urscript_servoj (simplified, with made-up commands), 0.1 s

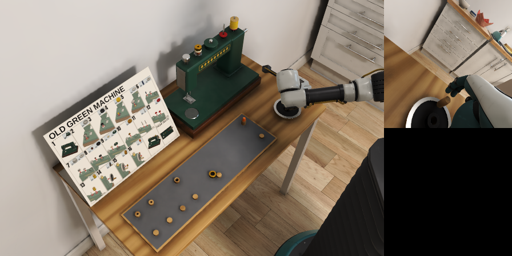R joints -10 38 87 8 -105 131, 220 -561 67, -4 -4 -100, -68 -73 6, 73, tips 15 3 124, 23 90 125, 7 91 126, -10 40 66, -21 39 60. Torso joints 427. Base. Camera 619 471 1222, 0 -61 -80, -100 0 0
servoj([-0.1774, 0.6551, 1.5254, 0.1349, -1.8276, 2.2822])
rq_move(62)
set_thumb([0.015, 0.003, 0.124])
set_index([0.023, 0.090, 0.125])
set_middle([0.007, 0.091, 0.126])
set_ring([-0.010, 0.040, 0.066])
set_little([-0.021, 0.039, 0.060])
set_torso([0.427])
set_base([0.000, 0.000, 0.0000])

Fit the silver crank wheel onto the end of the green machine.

servoj([-0.1380, 0.6001, 1.4243, 0.0753, -1.7730, 2.2797])
rq_move(61)
set_middle([0.007, 0.090, 0.125])
set_ring([-0.010, 0.040, 0.067])
set_base([0.000, 0.000, 0.0001])
